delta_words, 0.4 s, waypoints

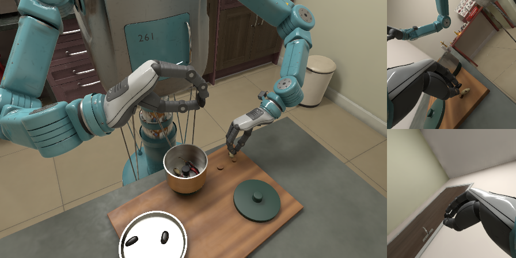R 4 254 330, 91 39 14, 38 -92 13, 13, tips 15 34 124, 23 61 125, 6 61 125. L 126 578 506, -26 92 -28, 84 36 41, 6, tips 15 -36 125, 24 -57 125, 6 -58 127. Base. Camera 633, 0 70 71, 100 0 0

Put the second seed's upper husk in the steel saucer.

R left 42 down 84 near 38 tipaway 6 cw 15 tipleft 21 close 13t500505500i500498500m500498499 L right 1 up 10 near 3 close 6t500495499i499502499m500504497
